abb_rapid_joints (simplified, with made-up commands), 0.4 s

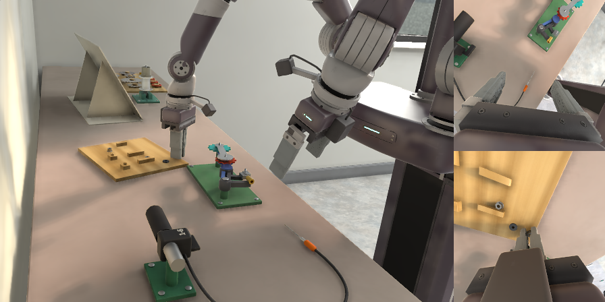R joints 15 33 39 83 1 24 26, 444 -289 28, 1 0 -100, -66 -75 -1, 9. L joints 8 -1 39 115 48 36 67, 351 132 171, 8 -42 -90, -90 -43 13, 94. Torso joints 753. Base. Camera 718 709 419, -36 -87 -34, -93 35 7
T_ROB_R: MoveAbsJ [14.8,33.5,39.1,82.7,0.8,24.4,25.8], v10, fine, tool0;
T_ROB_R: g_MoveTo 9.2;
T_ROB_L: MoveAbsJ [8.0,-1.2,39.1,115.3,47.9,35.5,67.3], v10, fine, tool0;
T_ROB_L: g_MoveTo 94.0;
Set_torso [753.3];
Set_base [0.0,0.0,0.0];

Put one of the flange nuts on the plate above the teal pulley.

T_ROB_R: MoveAbsJ [13.6,23.1,37.9,89.9,-0.3,28.9,10.6], v150, fine, tool0;
T_ROB_R: g_MoveTo 0.0;
T_ROB_L: MoveAbsJ [8.0,-1.1,39.1,115.3,47.9,35.5,67.4], v10, fine, tool0;
Set_base [0.2,0.0,0.0];
